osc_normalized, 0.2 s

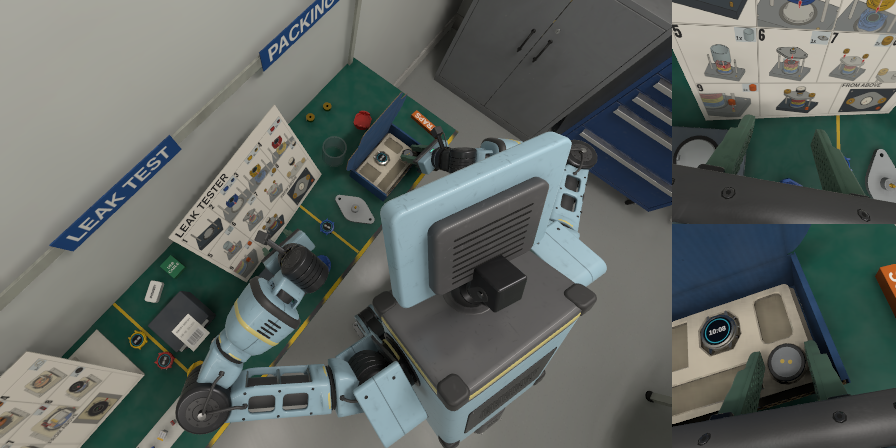R 539 -240 43, 67 17 -73, 24 -97 0, 42. L 459 281 194, 55 10 -83, 21 -98 2, 58. Base. Camera 272 278 1003, 18 -18 -97, -52 -85 6

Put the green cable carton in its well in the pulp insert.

[0.002, -0.009, 0.146, 0.000, 0.000, 0.000, 0.24, -0.069, 0.200, 0.148, 0.003, 0.038, 0.026, -0.06, 0.000, 0.000, 0.000]
